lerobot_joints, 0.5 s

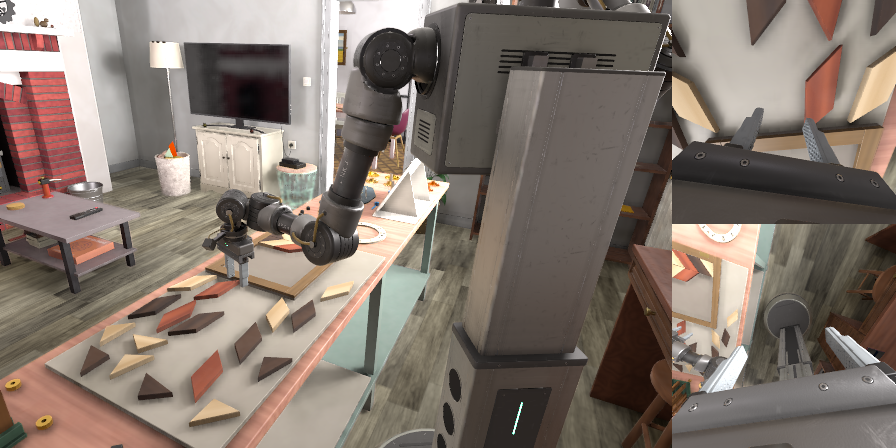R joints 128 6 -85 127 -71 35 -141, 315 -26 551, 0 0 -100, 0 -100 0, 110. L joints 0 10 43 91 46 -101 41, 267 583 67, 1 0 -100, 77 64 1, 56. Torso joints 903. Base. Camera -700 415 621, 92 -9 -38, -9 -100 4
{"right_j1.pos": 128.4, "right_j2.pos": 5.9, "right_j3.pos": -84.6, "right_j4.pos": 127.0, "right_j5.pos": -71.2, "right_j6.pos": 35.1, "right_j7.pos": -140.9, "right_grip.pos": 100, "left_j1.pos": -0.1, "left_j2.pos": 10.1, "left_j3.pos": 42.6, "left_j4.pos": 91.3, "left_j5.pos": 46.0, "left_j6.pos": -100.8, "left_j7.pos": 41.2, "left_grip.pos": 51, "t1.pos": 902.6, "forward.pos": 0.0, "left.pos": 0.0, "turn_left.pos": 0.0}

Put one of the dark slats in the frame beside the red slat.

{"right_j1.pos": 128.4, "right_j2.pos": 5.9, "right_j3.pos": -84.7, "right_j4.pos": 127.0, "right_j5.pos": -71.2, "right_j6.pos": 35.1, "right_j7.pos": -141.0, "right_grip.pos": 100, "left_j1.pos": -0.6, "left_j2.pos": 12.2, "left_j3.pos": 65.4, "left_j4.pos": 84.5, "left_j5.pos": 45.1, "left_j6.pos": -97.7, "left_j7.pos": 31.0, "left_grip.pos": 51, "t1.pos": 902.6, "forward.pos": 0.0, "left.pos": 0.0, "turn_left.pos": 0.0}
